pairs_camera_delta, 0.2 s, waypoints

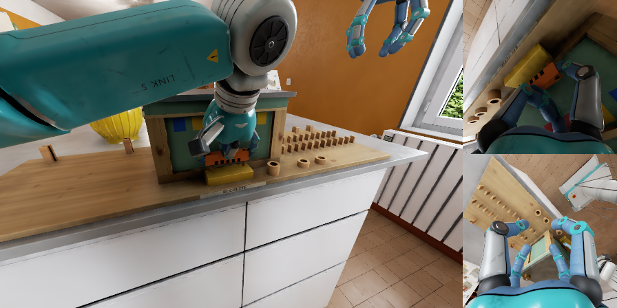R 261 -194 307, -1 91 41, -94 13 -31, 50, tips 0 -32 123, 32 0 123, 0 31 123, -32 0 123. L -17 3 336, -17 61 77, -94 12 -31, 86, tips 0 41 123, -17 0 77, 0 -58 124, 11 0 97. Base. Head -17 24. Camera 208, 0 -91 -41

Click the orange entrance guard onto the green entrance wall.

R: position x=+0 y=+0 z=-1 grip=+1 thumb thumb_x=+0 thumb_y=+0 thumb_z=+0 index index_x=+0 index_y=+0 index_z=+0 middle middle_x=+0 middle_y=+1 middle_z=+0 ring ring_x=+0 ring_y=+0 ring_z=+0 | L: position x=+0 y=-1 z=+3 rotation rx=+0.2 ry=+0.2 rz=-0.2 grip=-14 thumb thumb_x=+0 thumb_y=-19 thumb_z=-5 index index_x=+0 index_y=+0 index_z=+2 middle middle_x=+0 middle_y=+26 middle_z=+0 ring ring_x=+7 ring_y=+0 ring_z=-12 | head pan=+0.1 tilt=+0.0
